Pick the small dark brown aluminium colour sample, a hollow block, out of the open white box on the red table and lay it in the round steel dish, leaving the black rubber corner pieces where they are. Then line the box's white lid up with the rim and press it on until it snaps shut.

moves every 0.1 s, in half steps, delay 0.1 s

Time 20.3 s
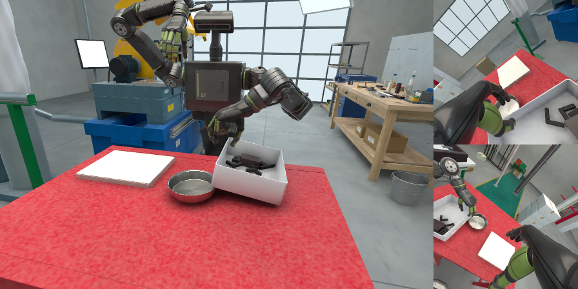C521 R466498476500600500476500403096t515488623i521606624m504606625r487607622l472604602e401468527 L505560414485599504596515479036t515479624i524428625m506428625r490460566l478461559e574540462

L493532504
L492538507
L492538507
L493530504
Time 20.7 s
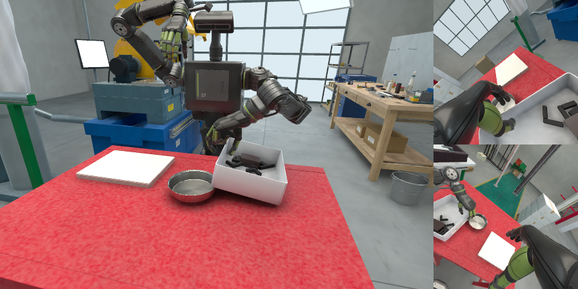C521 R466498476500600500476500403096t515488623i521606624m504606625r487607622l472604602e401468527 L503568415485599504596515479036t515479624i524428625m506428625r490460566l478461559e574544463

L495520503
L498510504
hold
hold
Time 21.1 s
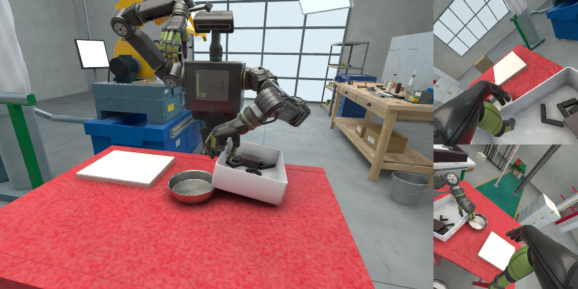C521 R466498476500600500476500403096t515488623i521606624m504606625r487607622l472604602e401468527 L502573415485599504596515478036t515479624i524428625m506428625r490460566l478461559e574547463

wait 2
Lt500495500i500505500m500505500
hold
Lt500495500i500506500m500505500
Lt500495500i500506500m500505500
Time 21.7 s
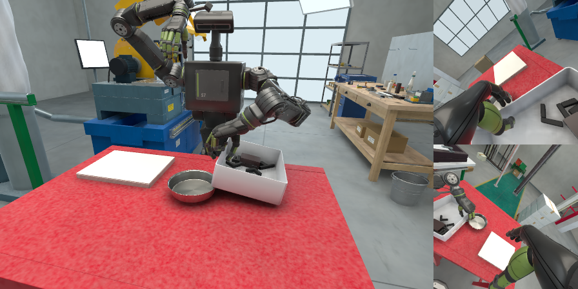C521 R466498476500600500476500403096t515488623i521606624m504606625r487607622l472604602e401468527 L502572415485599504596515479027t515475624i524433625m506433625r490460566l478461559e574547464

Lt500496500i500506500m500505500
Lt500496500i500506500m500505500
Lt500496500i500506500m500505500
Lt500495500i500506500m500505500
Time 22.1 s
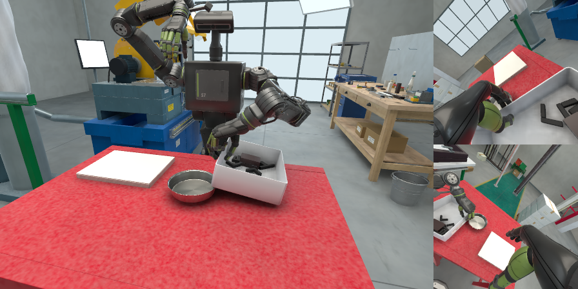C521 R466498476500600500476500403096t515488623i521606624m504606625r487607622l472604602e401468527 L502572415485599504596515479016t515470624i524440626m506439626r490460566l478461559e574547464

Lt500495500i500506500m500505500
Lt500495500i500506500m500506500
Lt500495500i499502500m500506500
L501498502t500495500i499501499m500505500
